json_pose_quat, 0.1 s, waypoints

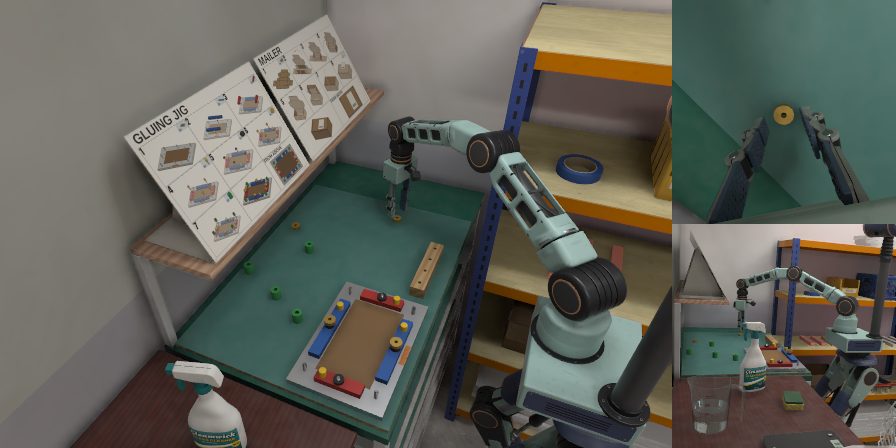R 555 -414 69, 0 0 -100, 40 92 0, 46. Base. Camera 186 829 1010, 34 -71 -62, -91 -41 -3
{"arm": {"position": [0.555, -0.414, 0.069], "rotation": [0.000, 0.203, 0.979, 0.002], "gripper": 0.046}, "base": [0.000, 0.000, 0.000]}

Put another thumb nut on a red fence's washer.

{"arm": {"position": [0.555, -0.413, 0.070], "rotation": [0.002, 0.205, 0.979, 0.000]}}
